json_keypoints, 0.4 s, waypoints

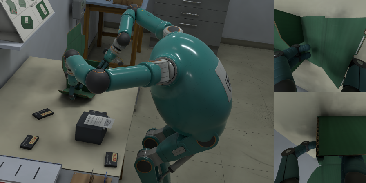R 468 -113 26, 52 4 -85, -7 100 0, 5, tips 0 -12 128, 12 10 129, -12 9 129. L 482 190 30, 1 -35 -94, -3 94 -35, 47, tips 0 33 130, 12 -31 131, -12 -31 131. Base. Camera -104 1819 972, 15 -87 -46, -97 -23 11
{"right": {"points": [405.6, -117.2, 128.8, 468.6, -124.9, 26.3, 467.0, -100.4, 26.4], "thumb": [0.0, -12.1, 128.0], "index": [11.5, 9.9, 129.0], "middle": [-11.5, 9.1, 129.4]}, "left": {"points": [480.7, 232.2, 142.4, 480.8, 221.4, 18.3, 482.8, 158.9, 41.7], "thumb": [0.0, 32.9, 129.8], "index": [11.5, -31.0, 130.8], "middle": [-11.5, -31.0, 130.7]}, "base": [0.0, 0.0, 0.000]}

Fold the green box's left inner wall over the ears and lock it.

{"right": {"points": [405.7, -117.0, 123.8, 467.9, -122.2, 20.9, 466.4, -102.3, 20.9], "thumb": [0.0, 0.9, 120.2], "index": [11.5, 0.6, 124.3], "middle": [-11.5, -0.6, 124.0]}, "left": {"points": [481.2, 214.6, 182.4, 482.4, 179.9, 60.7, 484.5, 113.5, 106.3], "thumb": [0.0, 40.1, 137.0], "index": [11.5, -36.9, 137.2], "middle": [-11.5, -37.0, 137.1]}}
